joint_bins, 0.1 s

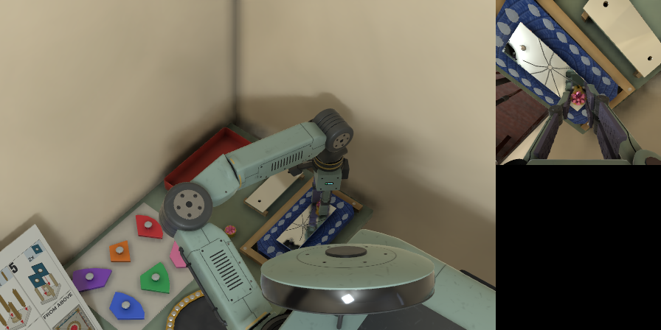R joints 11 113 86 102 67 89 -153, 427 -440 54, 0 0 -100, 63 -78 0, 25. Torso joints 533. Base. Camera -103 618 1559, 37 -53 -76, -81 -58 1

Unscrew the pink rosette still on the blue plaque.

128 126 127 128 129 129 134 74 129 128 128 128
